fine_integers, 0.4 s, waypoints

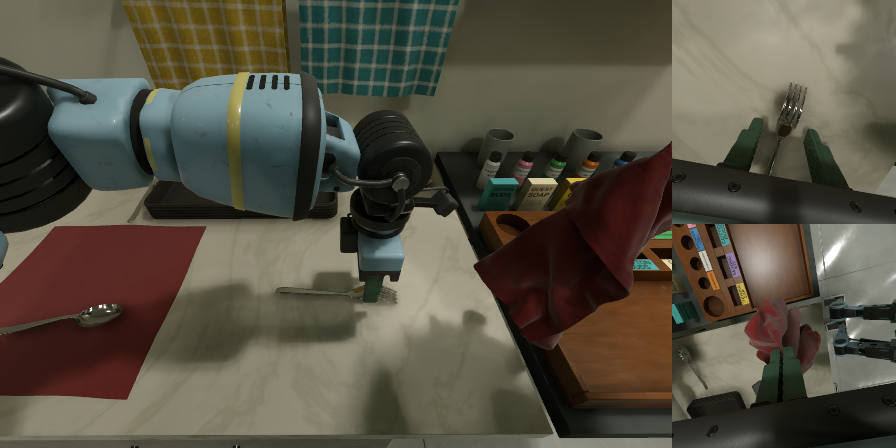R 408 -256 1103, -1 -2 -100, -100 1 1, 2. L 474 -49 846, 0 1 -100, -100 -1 0, 48. Base. Head 0 45. Camera 227 0 1207, 71 0 -71, 0 -100 0
40848,-25559,110279,21996,-22158,162,195,47445,-4878,84554,-22266,22058,124,4806,0,0,0,12,7840

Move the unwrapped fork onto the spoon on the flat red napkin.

40848,-25558,110284,21997,-22158,162,166,47344,-4979,83455,-21974,22347,122,4406,-19,0,0,10,7840
